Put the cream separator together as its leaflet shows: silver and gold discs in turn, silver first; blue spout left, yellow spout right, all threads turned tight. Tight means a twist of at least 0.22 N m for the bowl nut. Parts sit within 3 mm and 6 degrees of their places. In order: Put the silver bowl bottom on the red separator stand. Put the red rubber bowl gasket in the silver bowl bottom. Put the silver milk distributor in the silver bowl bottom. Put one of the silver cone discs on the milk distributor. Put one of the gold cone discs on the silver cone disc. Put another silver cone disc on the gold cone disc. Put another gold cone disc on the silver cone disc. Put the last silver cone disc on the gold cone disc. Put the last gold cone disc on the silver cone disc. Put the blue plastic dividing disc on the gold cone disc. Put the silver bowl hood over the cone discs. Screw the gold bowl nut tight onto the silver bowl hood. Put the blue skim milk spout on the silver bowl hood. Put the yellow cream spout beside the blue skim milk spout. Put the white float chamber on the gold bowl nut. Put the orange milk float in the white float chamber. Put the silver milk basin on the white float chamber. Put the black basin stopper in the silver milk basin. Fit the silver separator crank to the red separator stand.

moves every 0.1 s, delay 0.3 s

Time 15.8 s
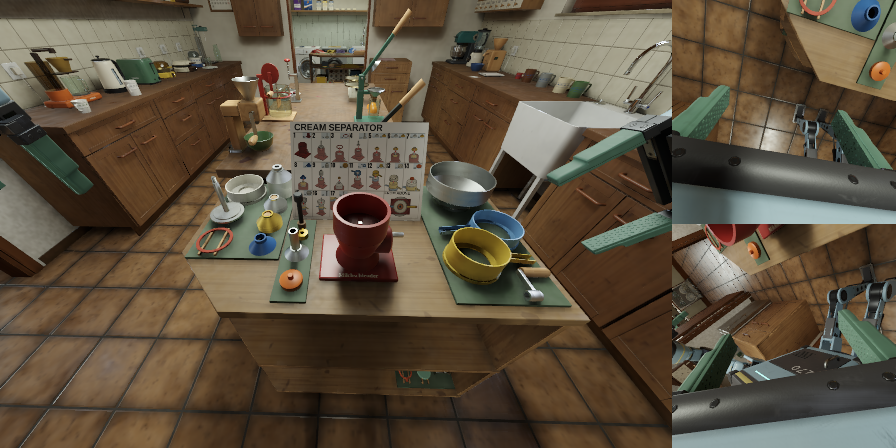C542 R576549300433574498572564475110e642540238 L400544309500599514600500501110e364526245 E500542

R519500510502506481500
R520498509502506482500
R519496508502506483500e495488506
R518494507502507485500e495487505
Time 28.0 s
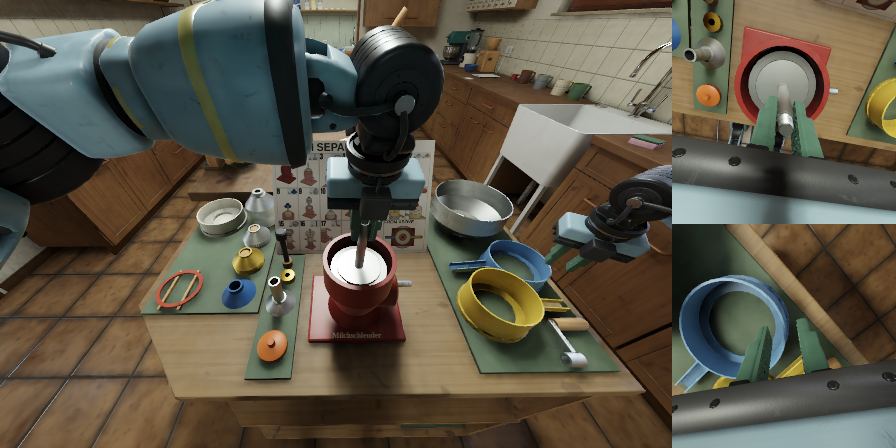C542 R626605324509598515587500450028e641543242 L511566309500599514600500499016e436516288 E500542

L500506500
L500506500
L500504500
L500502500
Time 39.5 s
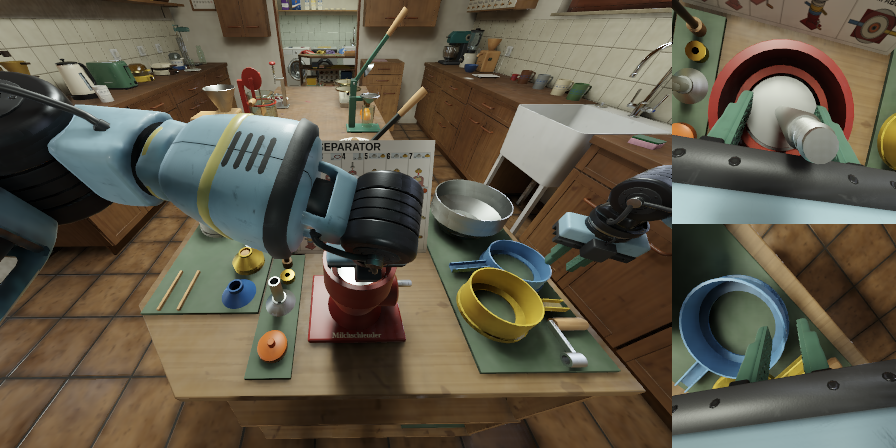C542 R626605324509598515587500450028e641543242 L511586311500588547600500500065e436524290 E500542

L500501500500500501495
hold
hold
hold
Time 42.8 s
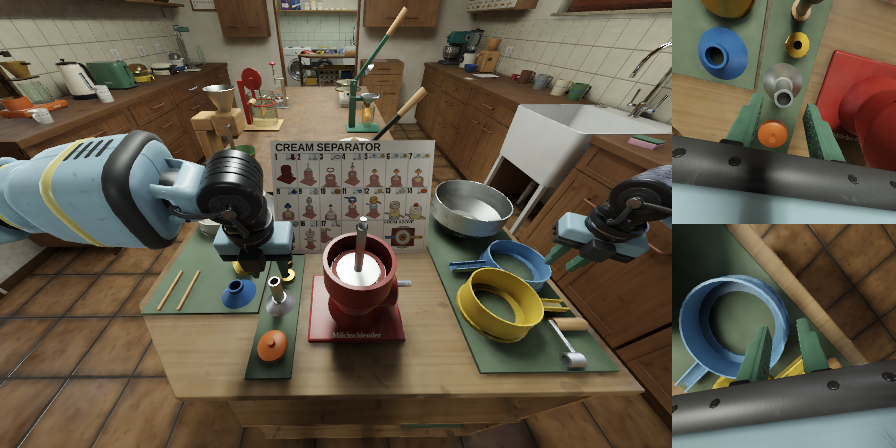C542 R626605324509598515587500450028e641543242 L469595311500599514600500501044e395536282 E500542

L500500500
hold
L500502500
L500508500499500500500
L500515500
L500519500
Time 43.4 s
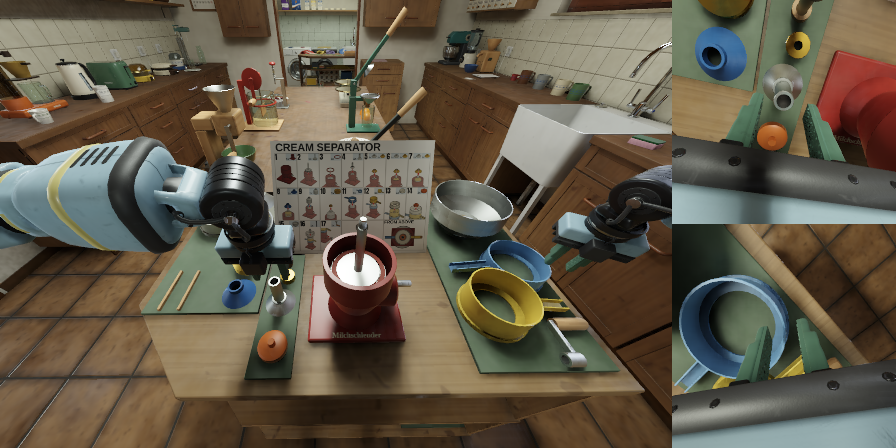C542 R626605324509598515587500450028e641543242 L469596311500599514600500501044e395537282 E500542

L500519500
L500513500
L500508500
L500504500
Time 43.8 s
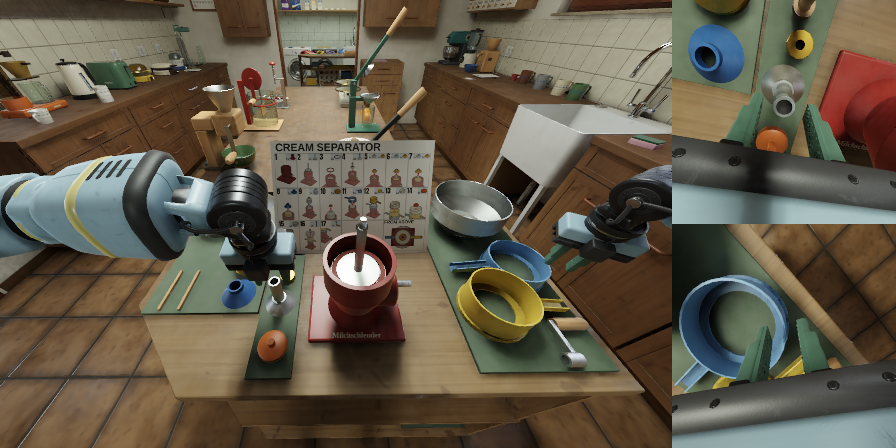C542 R626605324509598515587500450028e641543242 L469603311500599513600500501044e396541282 E500542

hold
hold
L500500500500500500495
hold
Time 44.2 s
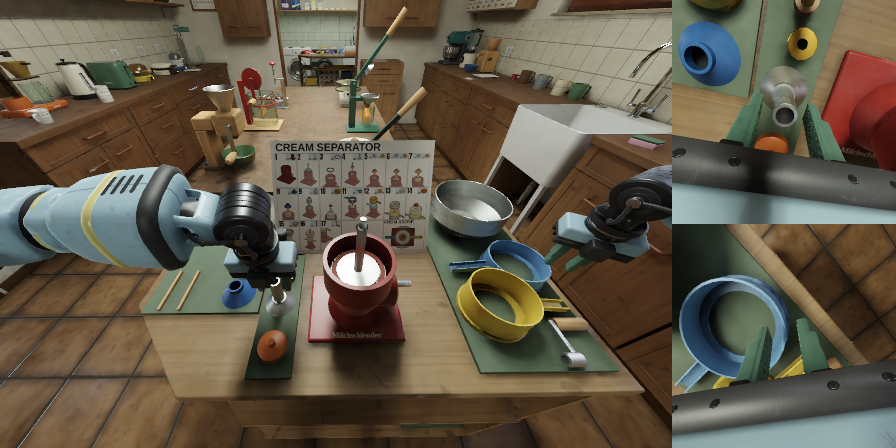C542 R626605324509598515587500450028e641543242 L469606311500599513600500501044e396542282 E500542

L500500500500500500495
hold
L500500500500500500495
hold
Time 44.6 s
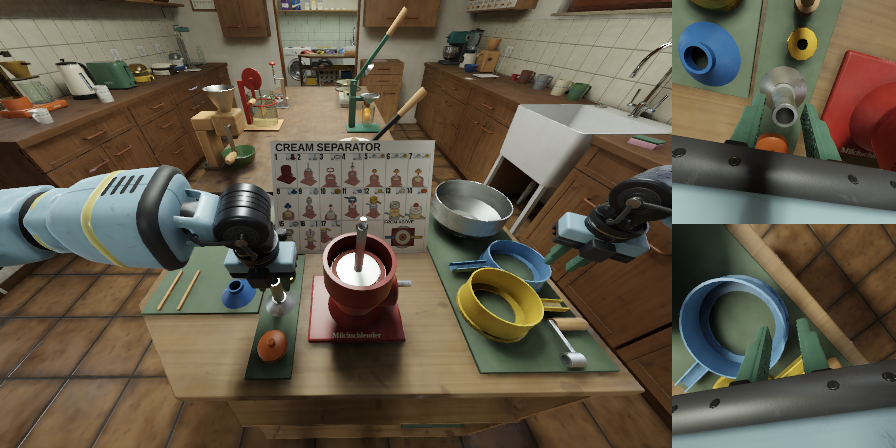C542 R626605324509598515587500450028e641543242 L469606311500599513600500501034e396542282 E500542

L500500500500500500495
hold
L500500500500500500495
hold
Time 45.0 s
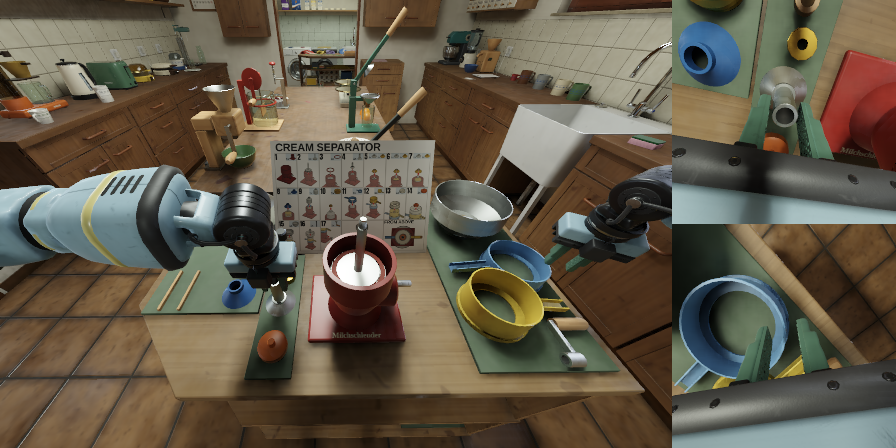C542 R626605324509598515587500450028e641543242 L469606311500599513600500501024e396542282 E500542

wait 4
L500492500
L500482500
L502468500
L503457500e503475499
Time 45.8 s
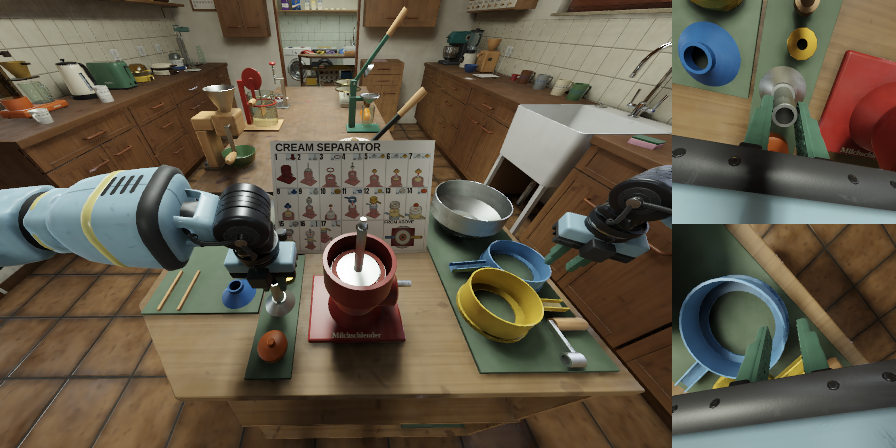C542 R626605324509598515587500450028e641543242 L469606311500599513600500501024e396542282 E500542

L507450500
L511448500
L515448499
L518449500
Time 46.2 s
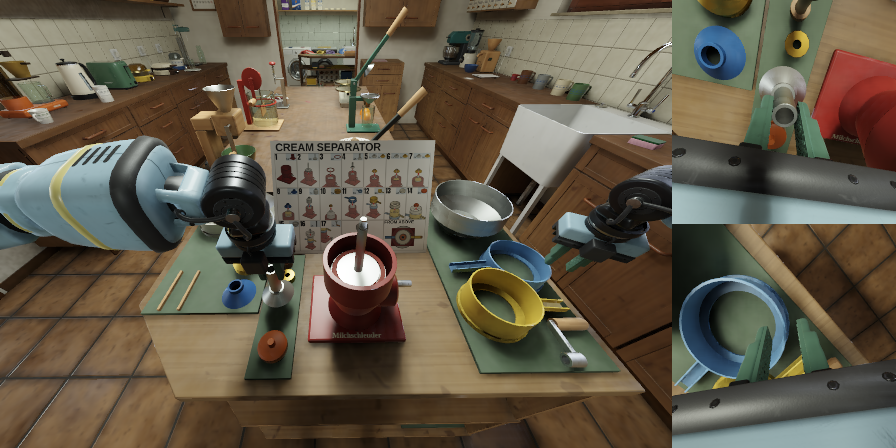C542 R626605324509598515587500450028e641543242 L470590311500599514600500501024e397532282 E500542

L523451500
L527453499e528471502
L529455499
L530455499
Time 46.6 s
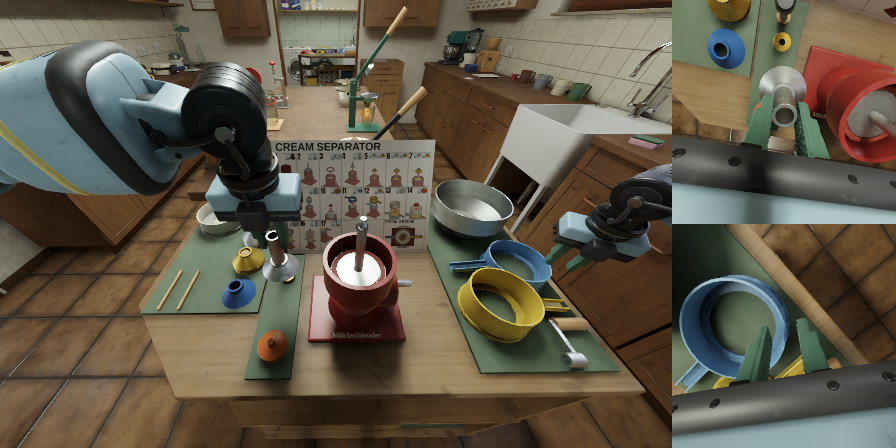C542 R626605324509598515587500450028e641543242 L477567311500599513600500501024e405521283 E500542

L531456499
L531456499501500500500
L532458498
L533462498
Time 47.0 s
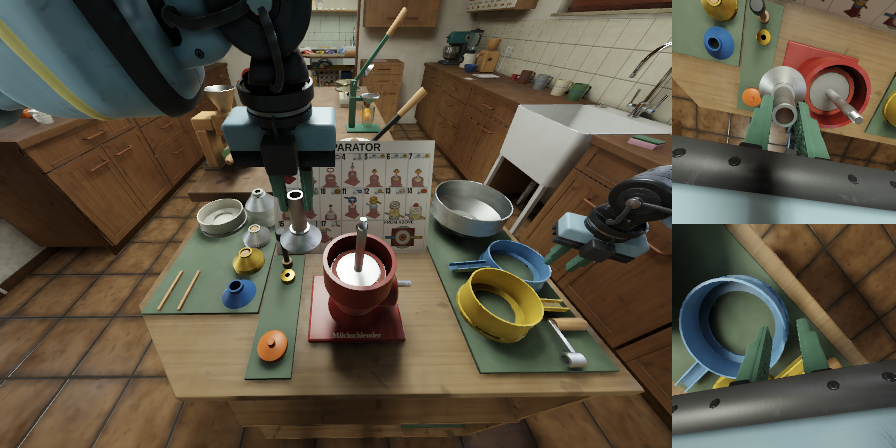C542 R626605324509598515587500450028e641543242 L490547311500599513600500501024e420510283 E500542

L532478499
L528498499
L518519500
L509532500
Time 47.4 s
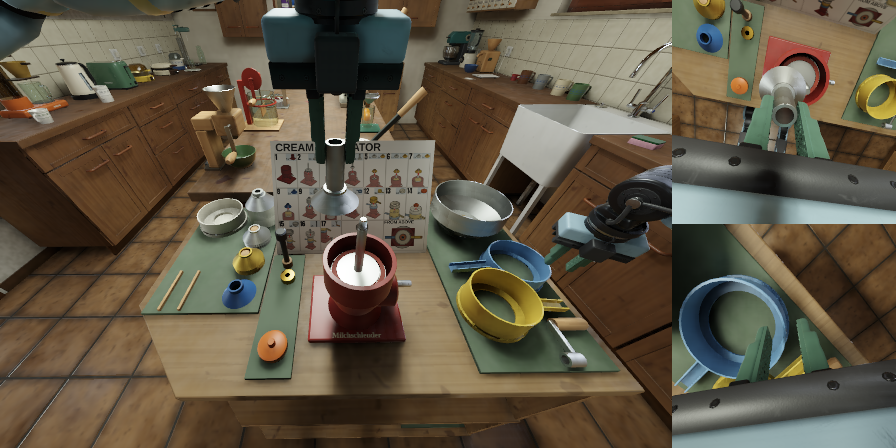C542 R626605324509598515587500450028e641543242 L504530310500599513600500501024e437502281 E500542

L503531500500500500500
L501523500
L500515500
L500510500
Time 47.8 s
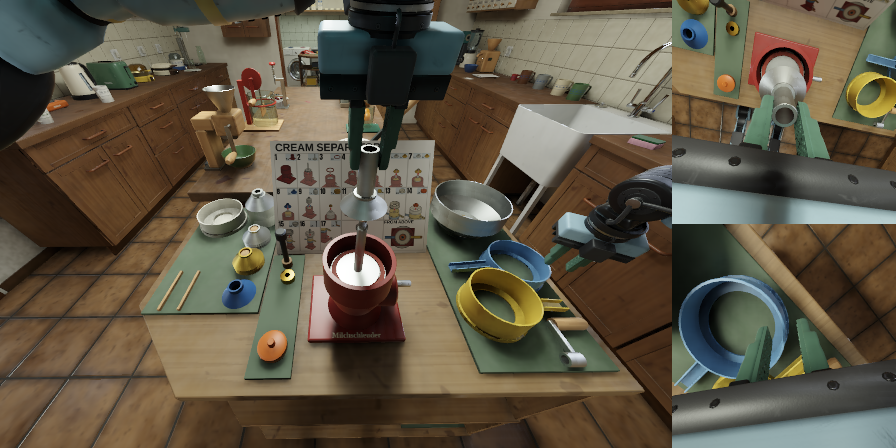C542 R626605324509598515587500450028e641543242 L511539310500599514600500501024e440506283 E500542

hold
L500502500
hold
hold
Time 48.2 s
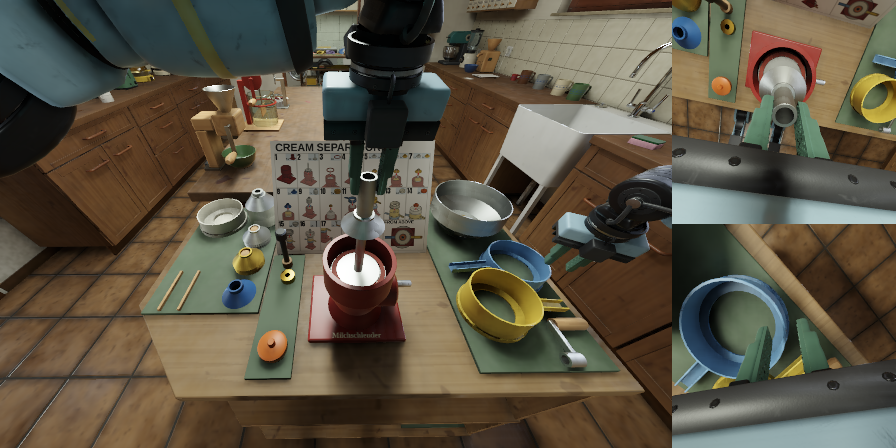C542 R626605324509598515587500450028e641543242 L511545310500599514600500501024e439509284 E500542

L500504500
L500509500
L500510500
L500509500
L500508500
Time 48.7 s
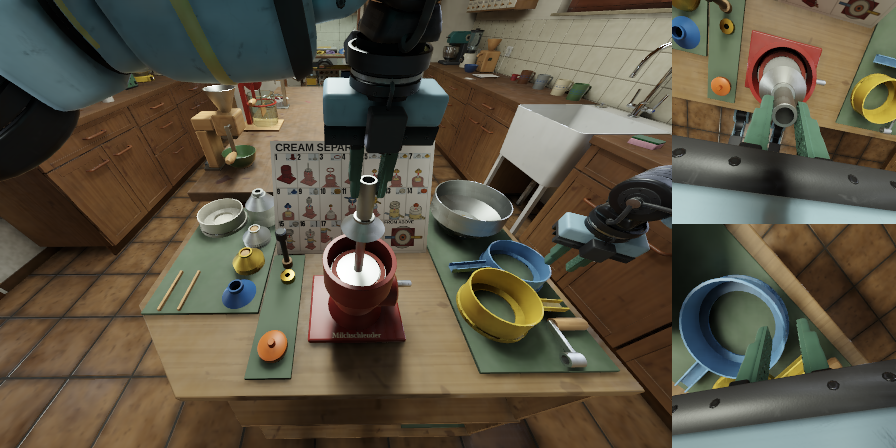C542 R626605324509598515587500450028e641543242 L511547310500599514600500501024e438510285 E500542

L500506500
L500503500
hold
hold
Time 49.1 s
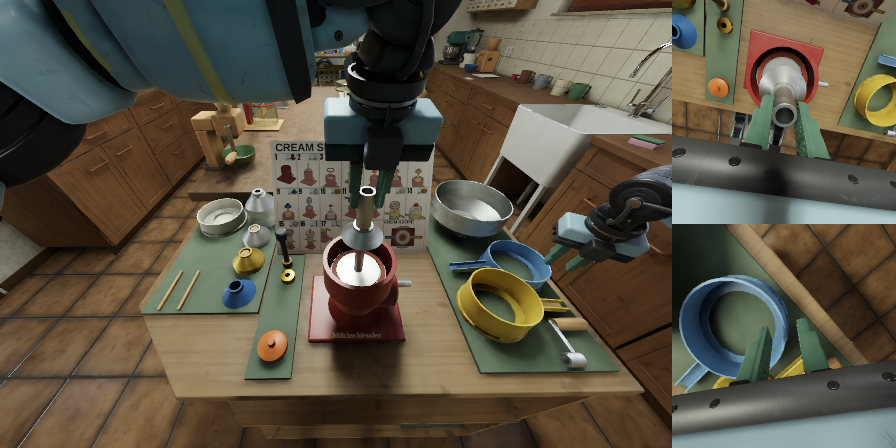C542 R626605324509598515587500450028e641543242 L511551310500599514600500501024e438511286 E500542

L500509500
L500518500
L500523500
L500525500
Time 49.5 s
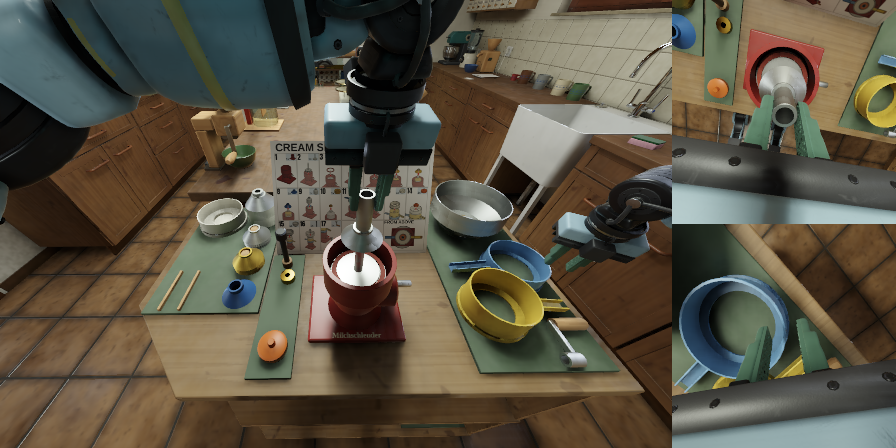C542 R626605324509598515587500450028e641543242 L511551310500599514600500501024e437512286 E500542

L500526500e497508503
L500525500
L500522500
L500519500
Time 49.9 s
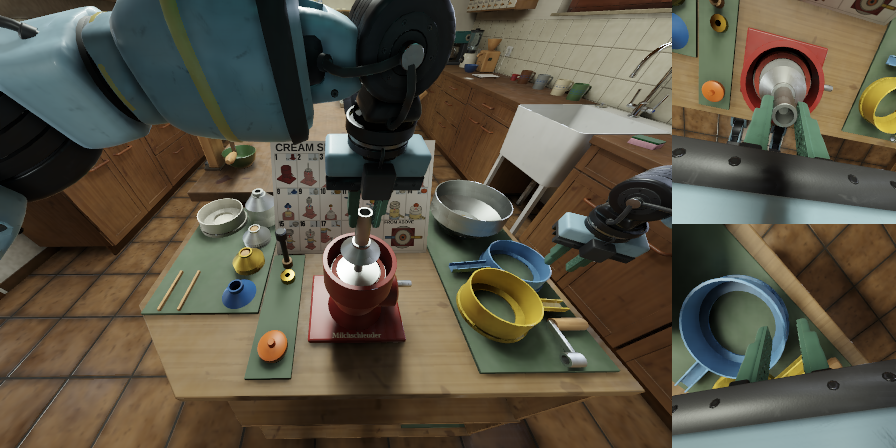C542 R626605324509598515587500450028e641543242 L511562310500599514600500501024e436516288 E500542

L500513500
L500508500
L500504500
hold
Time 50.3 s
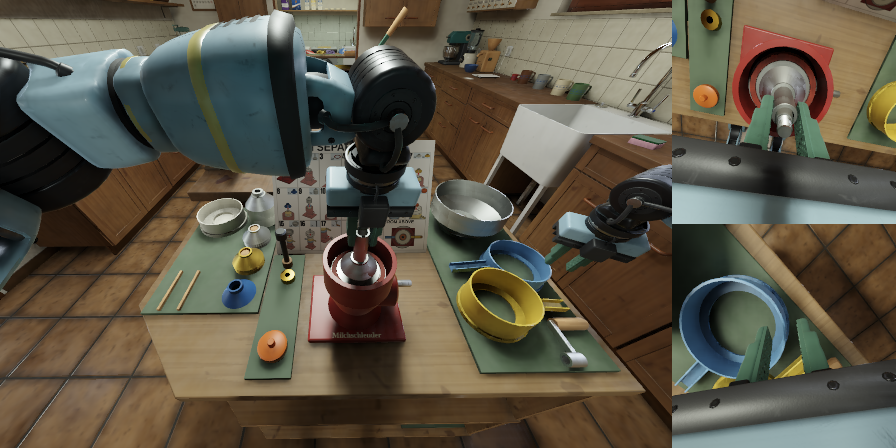C542 R626605324509598515587500450028e641543242 L511571310500599514600500501024e436520289 E500542

hold
L500501499500500500521
hold
L500501500
hold
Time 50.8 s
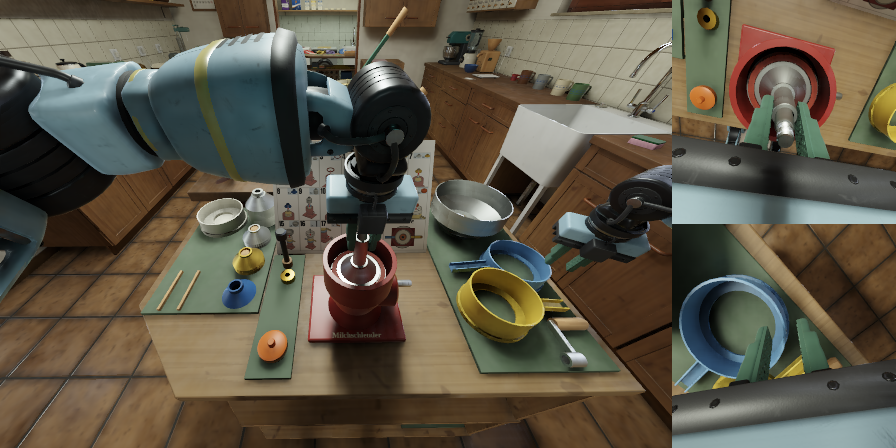C542 R626605324509598515587500450028e641543242 L511572310500599514600500501024e436520289 E500542

L500496500
L500490500
L500480500501500500500
L500468500
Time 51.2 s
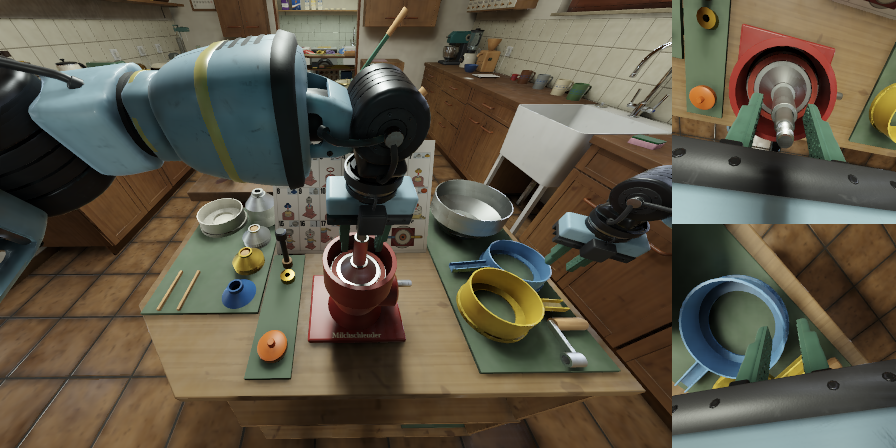C542 R626605324509598515587500450028e641543242 L511573310500599514600500501045e436520289 E500542

L499458502502500500500
L496452504503500500500
L488457509503500500500
L478469517503500500500
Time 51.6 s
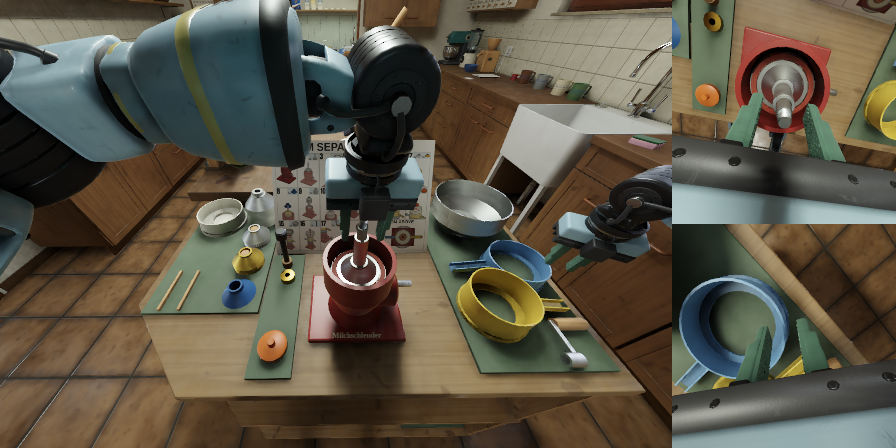C542 R626605324509598515587500450028e641543242 L511562310500599515600500501045e436514287 E500542

L469488524503500500500
L464508527503500500500
L463522527503500500500
L464528527503500500500
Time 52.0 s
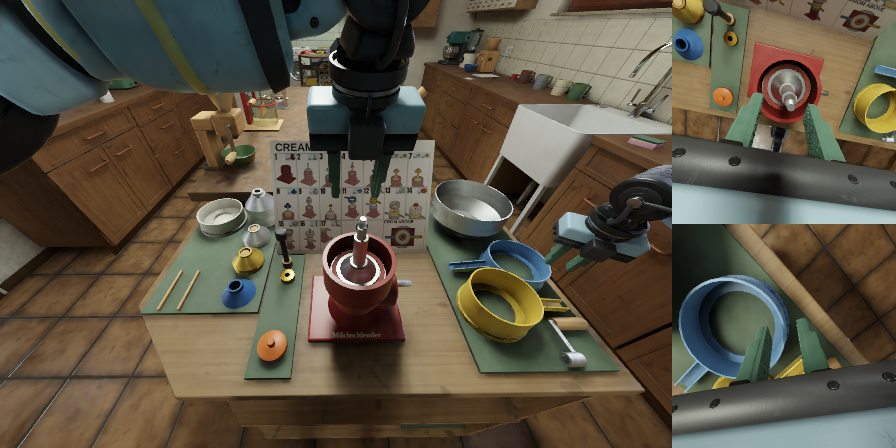C542 R626605324509598515587500450028e641543242 L504545315500598520600500501045e430509284 E500542

L465530526503500500500
L465530525503500501500
L465530525503500500500
L465530526503500500500e474516496
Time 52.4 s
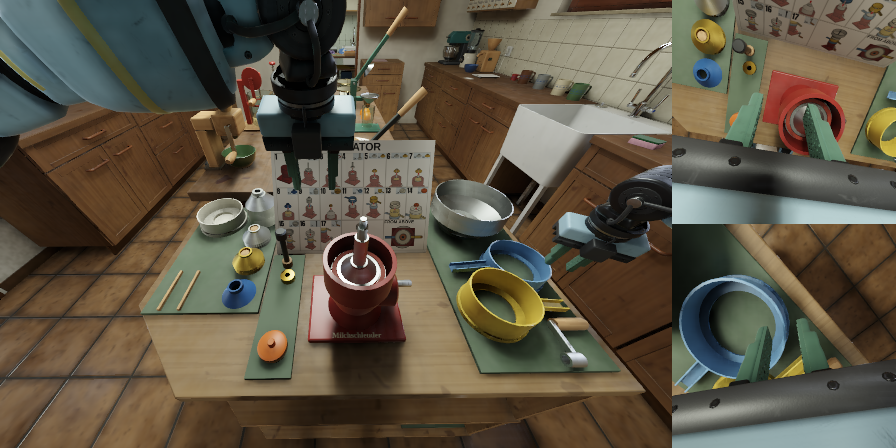C542 R626605324509598515587500450028e641543242 L488555327500597524600500501045e416517285 E500542

L465530526503500500500
L466530525504500500500
L466531525504499500500
L466530526503500500500
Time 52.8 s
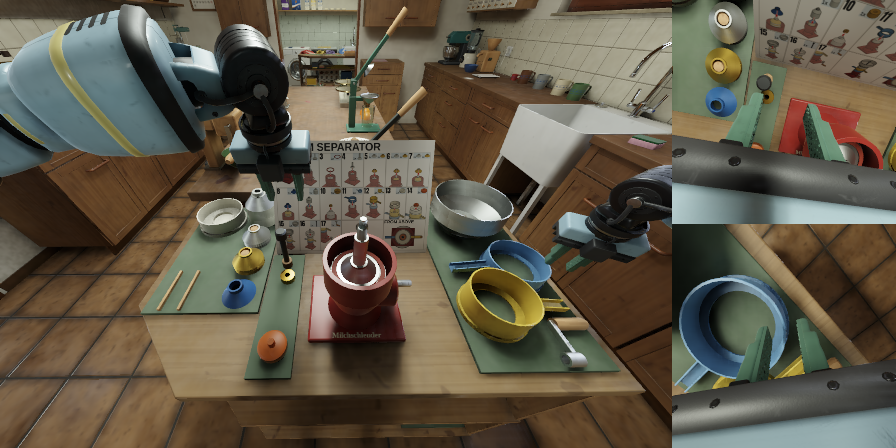C542 R626605324509598515587500450028e641543242 L472568339500596529600500501045e405525284 E500542

L466531525503500500500
L467533524504500500500
L470534522504500500500
L475535518503500500500
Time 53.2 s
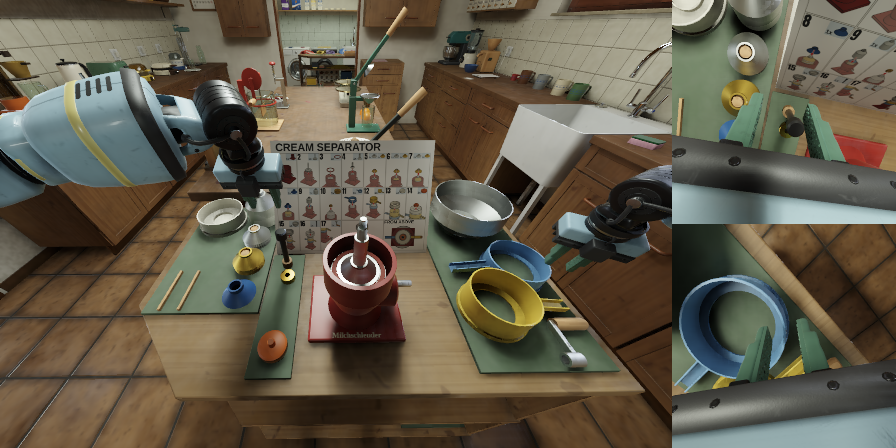C542 R626605324509598515587500450028e641543242 L457582350500594533600500501045e398534282 E500542

L482531513503500500500
L490523508e497509499
L496515503e500502500
L498509501e500503500
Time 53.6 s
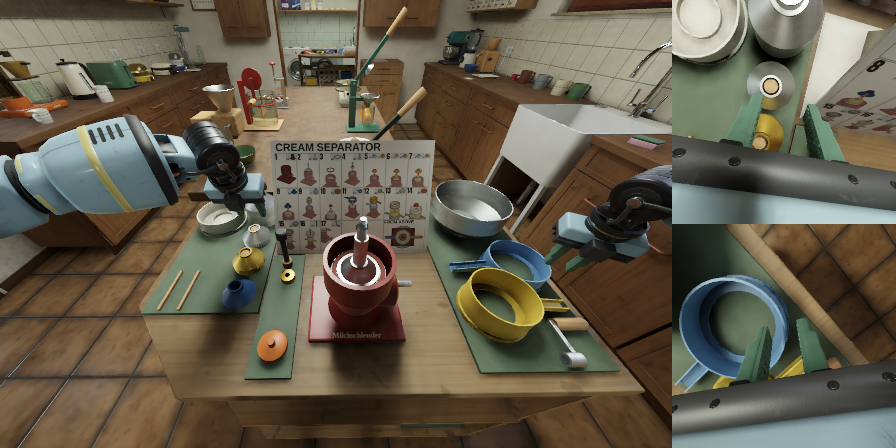C542 R626605324509598515587500450028e641543242 L445597359500593537600500501045e394542281 E500542

L499506500
hold
hold
hold
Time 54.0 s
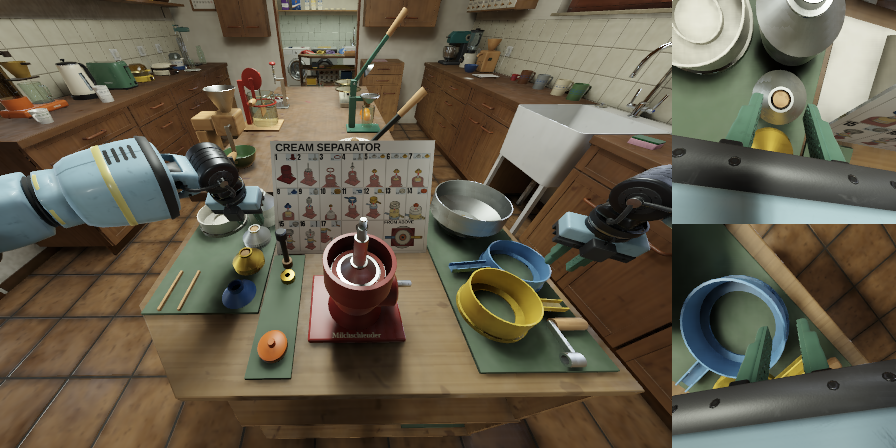C542 R626605324509598515587500450028e641543242 L443604360500592539600500501045e393544281 E500542

hold
L500509501501500500500
L499518501
L499518500
L499511500
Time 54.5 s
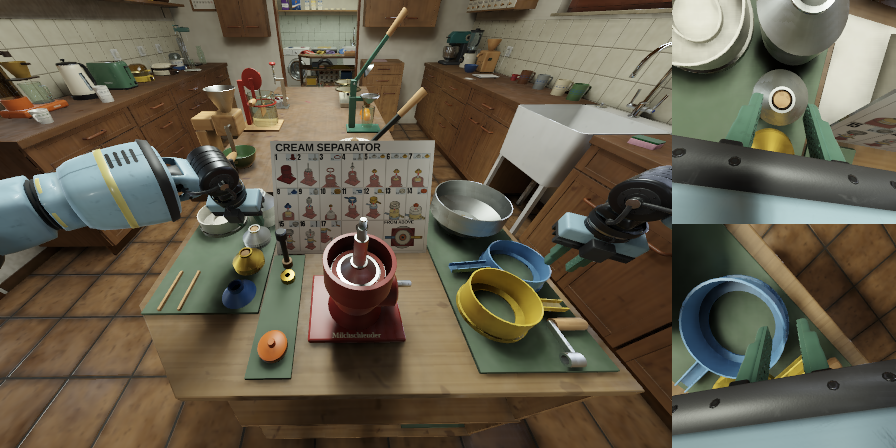C542 R626605324509598515587500450028e641543242 L443604360500592539600500501045e393545281 E500542

L500505500
hold
hold
L500500500500500500494
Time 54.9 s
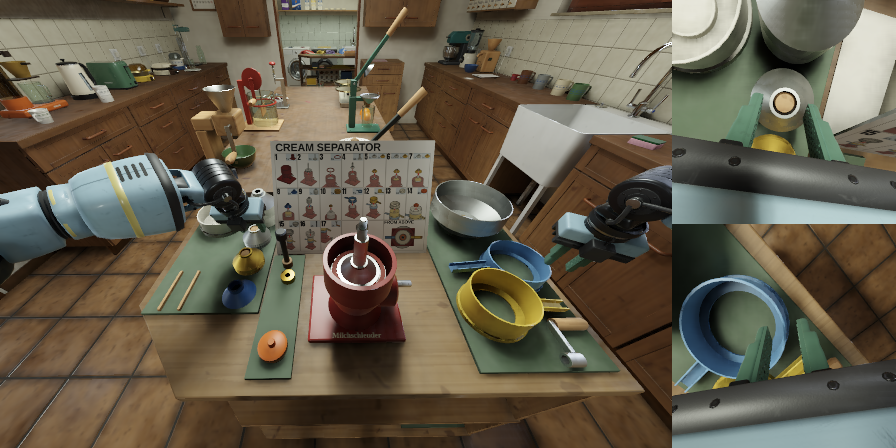C542 R626605324509598515587500450028e641543242 L442611360500592539600500501045e393547281 E500542

hold
L500500500500500500494
hold
L500500500500500500494
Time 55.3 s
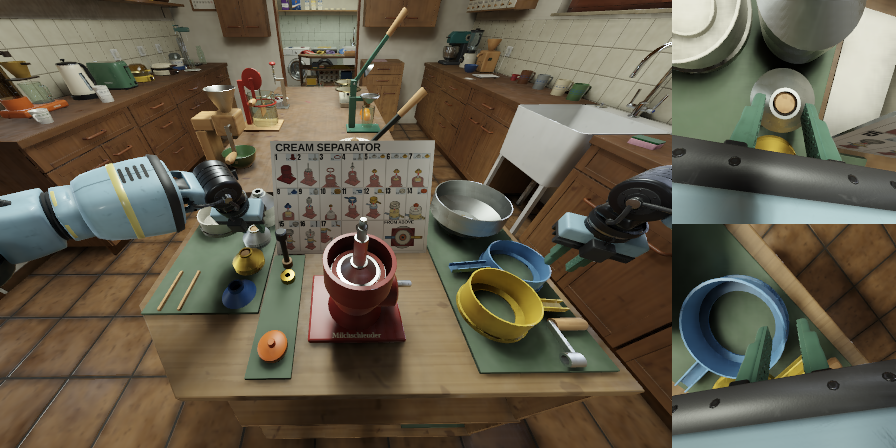C542 R626605324509598515587500450028e641543242 L443611360500592539600500501039e393547281 E500542

hold
hold
hold
L500492500500500500494
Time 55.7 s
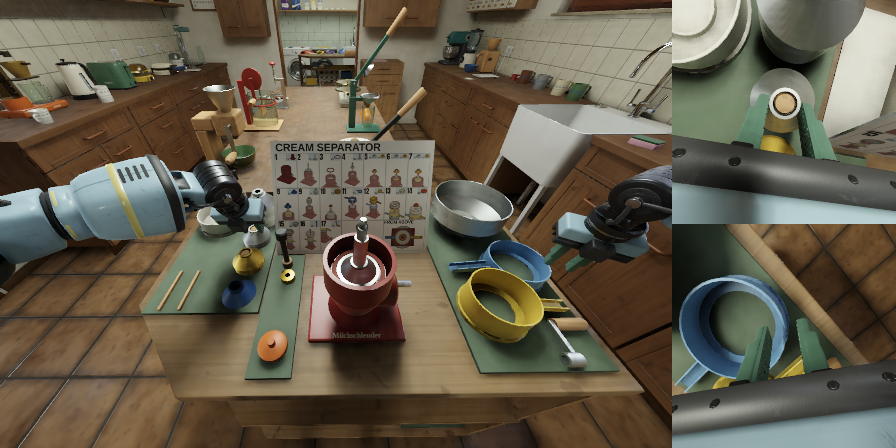C542 R626605324509598515587500450028e641543242 L443611360500592539600500501032e393547281 E500542

L501483500
L502469499
L503459497
L508452494e499476497
L513452490e503474499
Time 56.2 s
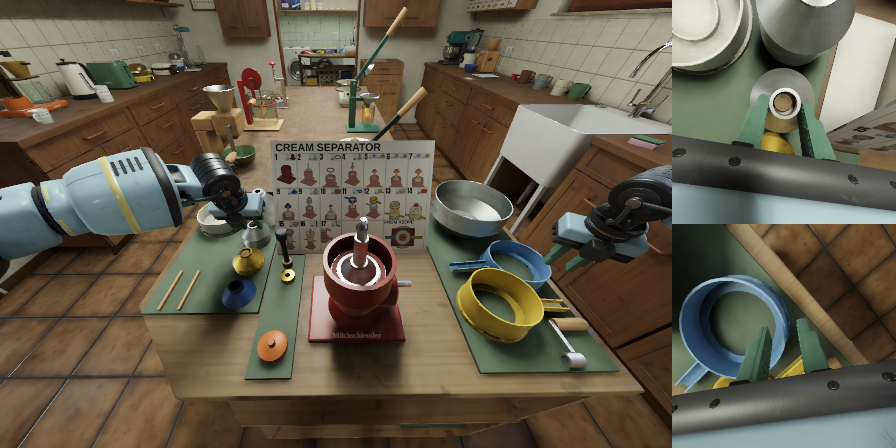C542 R626605324509598515587500450028e641543242 L443603360500592539600500501032e393544281 E500542

L519453487
L523456483
L527462479
L532465477
